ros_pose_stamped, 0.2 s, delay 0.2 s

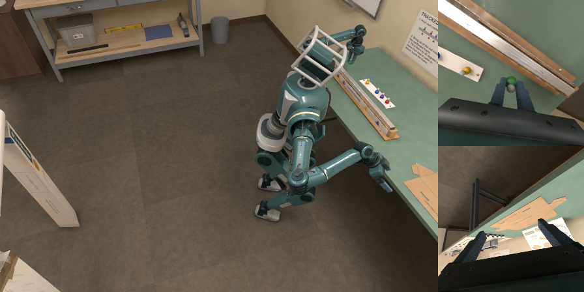R 424 -387 959, 71 -5 -70, 8 100 0, 110. L 325 602 921, 2 0 -100, -72 70 -2, 22. Base. Camera -92 -1332 2086, -17 65 -74, 97 23 -3
right_pose: {position: {x: 0.4242, y: -0.3872, z: 0.9595}, orientation: {x: 0.035, y: 0.921, z: -0.014, w: 0.388}}
right_gripper: {position: 0.1100}
left_pose: {position: {x: 0.3246, y: 0.6017, z: 0.9206}, orientation: {x: -0.390, y: 0.921, z: -0.005, w: 0.007}}
left_gripper: {position: 0.0222}
base: {forward: 0.0000, left: 0.0000, turn_left: 0.000}

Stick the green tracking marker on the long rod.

right_pose: {position: {x: 0.4242, y: -0.3871, z: 0.9596}, orientation: {x: 0.035, y: 0.921, z: -0.014, w: 0.388}}
left_pose: {position: {x: 0.2575, y: 0.6515, z: 0.9177}, orientation: {x: -0.383, y: 0.924, z: 0.001, w: 0.004}}
left_gripper: {position: 0.0000}
base: {forward: -0.0001, left: 0.0001, turn_left: 0.000}
